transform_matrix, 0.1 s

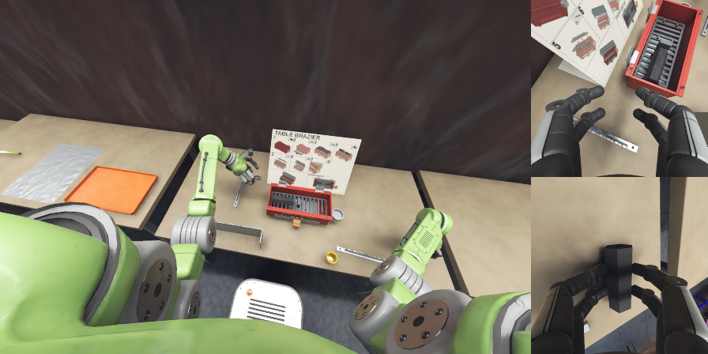R 410 -611 9, -9 -41 -91, -18 -89 42, 30, tips 19 -23 146, 18 23 146, -18 23 146, -18 -23 146. L 572 151 159, 22 -54 -81, -93 -37 0, 43, tips 19 30 146, 18 -30 146, -18 -29 146, -18 30 146. Base. Camera 105 12 816, 57 11 -81, 18 -98 0
right matrix: 0.980 -0.181 -0.087 0.410 -0.201 -0.888 -0.414 -0.611 -0.002 0.423 -0.906 0.009; gripper: 0.030; thumb: 0.019 -0.023 0.146; index: 0.018 0.023 0.146; middle: -0.018 0.023 0.146; ring: -0.018 -0.023 0.146
left matrix: 0.299 -0.930 0.215 0.572 -0.756 -0.369 -0.541 0.151 0.582 -0.001 -0.813 0.159; gripper: 0.043; thumb: 0.019 0.030 0.146; index: 0.018 -0.030 0.146; middle: -0.018 -0.029 0.146; ring: -0.018 0.030 0.146
base: 0.000 0.000 0.000

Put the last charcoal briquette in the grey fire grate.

right matrix: 0.980 -0.181 -0.087 0.410 -0.201 -0.888 -0.414 -0.610 -0.002 0.423 -0.906 0.015; gripper: 0.015; thumb: 0.019 -0.007 0.139; index: 0.018 -0.002 0.135; middle: -0.018 -0.002 0.136; ring: -0.018 0.002 0.136
left matrix: 0.299 -0.930 0.215 0.572 -0.756 -0.369 -0.541 0.151 0.583 -0.001 -0.813 0.159; thumb: 0.019 0.029 0.146; middle: -0.018 -0.030 0.146; ring: -0.018 0.029 0.146
